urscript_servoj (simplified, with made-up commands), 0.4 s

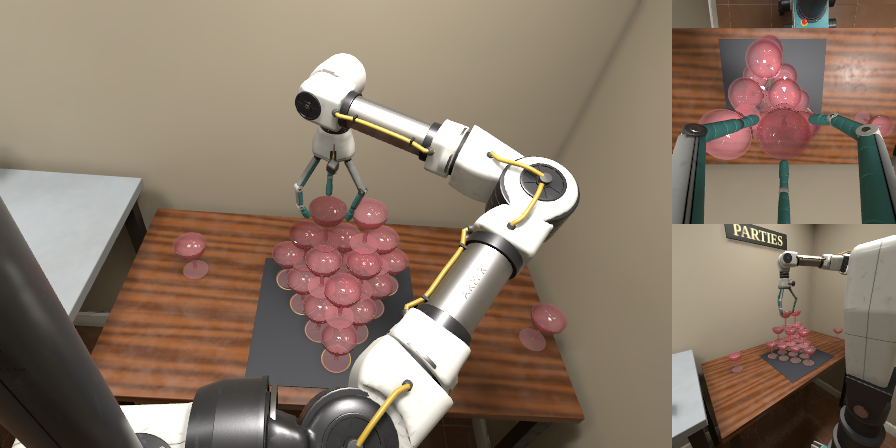R joints 117 48 -102 106 108 -93 2, 567 -227 1093, 0 0 -100, 57 82 0, 86, tips 0 -49 199, 43 24 199, -43 25 200. Torso joints 357. Base. Camera -130 -147 1733, 71 -10 -70, -7 -99 7
servoj([2.0479, 0.8335, -1.7734, 1.8505, 1.8822, -1.6183, 0.0352])
rq_move(129)
set_thumb([0.000, -0.049, 0.199])
set_index([0.043, 0.024, 0.199])
set_middle([-0.043, 0.025, 0.200])
set_torso([0.357])
set_base([0.000, 0.000, 0.0000])

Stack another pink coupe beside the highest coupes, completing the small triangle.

servoj([2.0965, 0.6841, -1.7339, 1.7230, 1.9618, -1.6695, 0.0675])
rq_move(126)
set_thumb([0.000, -0.050, 0.199])
set_index([0.044, 0.025, 0.199])
set_middle([-0.044, 0.025, 0.200])
